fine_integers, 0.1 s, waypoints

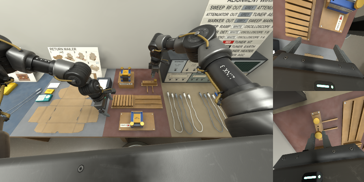R 667 -184 127, 0 0 -100, -100 8 0, 24. L 404 151 123, -2 -21 -98, -100 8 0, 110. Base. Head -4 54. Camera 123 -6 667, 58 -4 -81, -8 -100 0
66739,-18402,12692,-21316,23013,-10,2374,40422,15094,12283,20238,-21875,2153,11000,0,0,0,-767,9437

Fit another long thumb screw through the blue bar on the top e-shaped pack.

65912,-17413,12971,-21076,23189,18,1272,40374,15064,12283,20104,-21969,2247,11000,0,0,0,-825,9411
